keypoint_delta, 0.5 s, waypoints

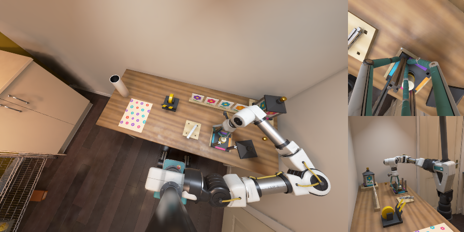R 326 850 203, -8 100 -1, 96 8 -25, 19, tips 0 -27 199, 8 5 199, -9 5 199. Base. Camera 1746, -1 93 36, 100 1 0

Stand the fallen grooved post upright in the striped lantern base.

R496495501480498506520501495t500501501i513507501m486509500 B500500500
